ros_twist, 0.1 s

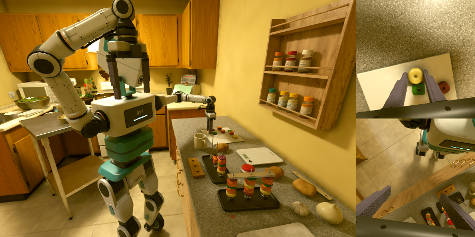R 323 -185 1383, 0 0 -100, 0 100 0, 128. L 338 543 948, 0 0 -100, -64 77 0, 39. Base. Camera 779 -590 1487, -51 79 -33, 84 54 -2

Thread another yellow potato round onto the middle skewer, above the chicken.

right_twist: {linear: {x: 0.000, y: 0.000, z: 0.000}, angular: {x: 0.00, y: 0.00, z: 0.00}}
right_gripper: {position: 0.128}
left_twist: {linear: {x: 0.016, y: -0.038, z: 0.223}, angular: {x: 0.00, y: 0.00, z: 0.00}}
left_gripper: {position: 0.037}
cmd_vel: {linear: {x: 0.000, y: 0.000}, angular: {z: 0.00}}
